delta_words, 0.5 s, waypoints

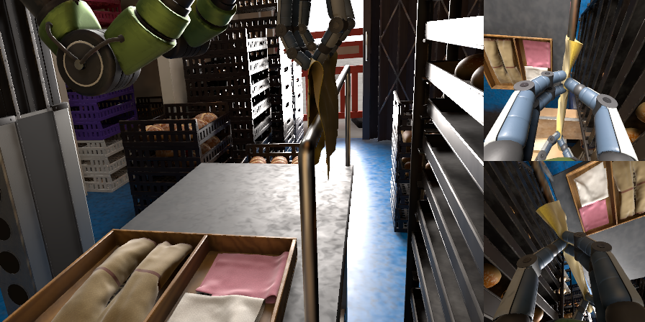R 94 31 573, 0 100 0, -85 0 52, 0, tips 0 -6 146, 12 5 147, -12 5 148. L 142 30 736, 0 100 0, 96 -1 -28, 0, tips 0 8 144, 12 -6 145, -12 -3 146. Base. Camera 470, -2 29 96, 100 8 0

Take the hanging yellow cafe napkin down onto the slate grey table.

R left 76 up 28 away 57 tipnear 1 ccw 1 tipright 5t500510495i500492497m500492496 L left 81 up 27 away 57 tipnear 1 ccw 1 tipright 5t500492496i500505498m500507496 B500500500
